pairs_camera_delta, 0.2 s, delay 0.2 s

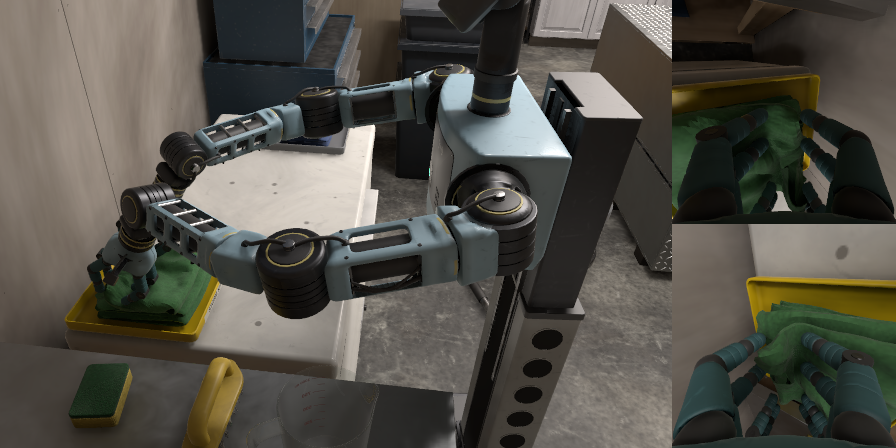R -390 43 1089, -49 77 40, 87 47 17, 36, tips 19 -27 131, 19 25 131, -19 26 131, -19 -27 131. L -401 114 997, -46 65 60, -87 -46 -17, 33, tips 18 25 131, 19 -24 131, -19 -25 131, -19 27 131. Base. Camera 764, 1 -81 -59

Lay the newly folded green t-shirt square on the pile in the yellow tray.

R: position x=-8 y=-3 z=-1 rotation rx=+0.1 ry=-0.6 rz=+0.8 grip=-6 thumb thumb_x=+0 thumb_y=+1 thumb_z=+1 index index_x=+0 index_y=-1 index_z=+0 middle middle_x=+0 middle_y=-1 middle_z=+1 ring ring_x=+0 ring_y=+1 ring_z=+1 | L: position x=-8 y=-3 z=-1 rotation rx=-0.1 ry=-0.6 rz=+0.8 grip=+1 index index_x=+0 index_y=+0 index_z=+0 middle middle_x=+0 middle_y=-1 middle_z=+0 ring ring_x=+0 ring_y=-2 ring_z=+0 | base forward=+0 left=+0 turn_left=+0.0
